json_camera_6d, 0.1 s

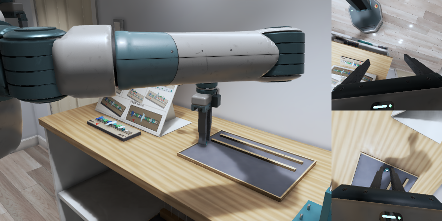R 131 95 980, 1 94 35, 48 -31 82, 26. L -554 -211 1044, 1 94 34, -94 -11 32, 128. Base. Camera 456, -1 -94 -34
{"right": {"position": [0.131, 0.095, 0.980], "rotation": [-0.877, -0.158, 0.454, 0.481, -0.310, 0.820], "gripper": 0.026}, "left": {"position": [-0.554, -0.211, 1.044], "rotation": [-0.337, 0.325, -0.884, -0.942, -0.107, 0.319], "gripper": 0.128}, "base": [0.000, 0.000, 0.000]}

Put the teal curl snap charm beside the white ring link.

{"right": {"position": [0.131, 0.100, 0.981], "rotation": [-0.877, -0.157, 0.454, 0.481, -0.311, 0.820], "gripper": 0.026}, "left": {"position": [-0.554, -0.211, 1.043], "rotation": [-0.337, 0.325, -0.884, -0.942, -0.107, 0.319], "gripper": 0.128}, "base": [0.000, 0.000, 0.000]}
